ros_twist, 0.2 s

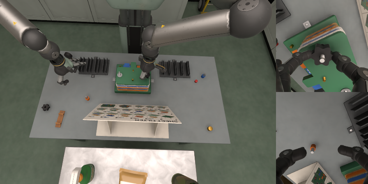R 365 -341 153, 0 0 -100, -90 44 0, 52, tips 0 -35 132, 23 103 129, 0 34 133, -23 103 129. L 336 75 158, 0 0 -100, 85 -52 0, 31, tips 0 26 144, 23 -83 143, 0 -23 146, -23 -84 143. Base. Camera 742 18 906, -37 1 -93, -2 100 3

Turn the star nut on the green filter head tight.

right_twist: {linear: {x: 0.000, y: 0.000, z: 0.000}, angular: {x: 0.00, y: 0.00, z: 0.00}}
right_gripper: {position: 0.052}
right_thumb: {thumb_x: 0.000, thumb_y: 0.000, thumb_z: 0.000}
right_index: {index_x: 0.000, index_y: 0.000, index_z: 0.000}
right_middle: {middle_x: 0.000, middle_y: 0.000, middle_z: 0.000}
right_ring: {ring_x: 0.000, ring_y: 0.000, ring_z: 0.000}
left_twist: {linear: {x: 0.000, y: 0.003, z: 0.000}, angular: {x: 0.00, y: 0.01, z: -2.17}}
left_gripper: {position: 0.016}
left_thumb: {thumb_x: 0.000, thumb_y: 0.000, thumb_z: 0.000}
left_index: {index_x: 0.000, index_y: 0.007, index_z: 0.003}
left_middle: {middle_x: 0.000, middle_y: 0.000, middle_z: 0.000}
left_ring: {ring_x: 0.000, ring_y: 0.015, ring_z: 0.009}
cmd_vel: {linear: {x: 0.000, y: 0.000}, angular: {z: 0.00}}
